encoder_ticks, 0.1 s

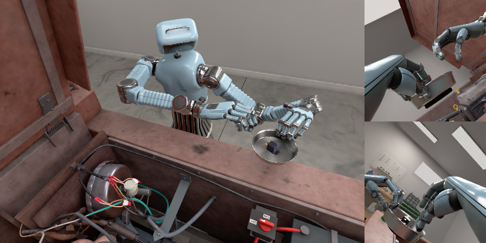R joints 113 13 -71 78 -134 5 -129, 444 432 1096, 5 67 -74, 5 74 67, 35, tips 16 64 127, 25 115 127, 7 115 127, -11 116 123, -27 119 106. L joints 5 48 80 90 114 -81 -46, 381 561 1038, 72 -25 -65, -61 20 -76, 0, tips 17 -86 124, 26 -99 128, 7 -98 127, -11 -107 123, -27 -97 107. Torso joints 242. Camera 1009 497 1633, -64 -36 -68, -42 90 -8
3337,2197,1242,2940,526,2103,578,35,16,64,127,25,115,127,7,115,127,-11,116,123,-27,119,106,2106,2596,2961,3071,3341,1128,1524,0,17,-86,124,26,-99,128,7,-98,127,-11,-107,123,-27,-97,107,242

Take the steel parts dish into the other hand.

3308,2168,1251,2918,506,2098,565,35,16,63,127,25,115,127,7,115,127,-11,116,123,-27,119,106,2109,2594,2962,3070,3343,1129,1522,0,19,-105,114,22,-82,121,6,-90,124,-11,-102,121,-27,-96,106,243
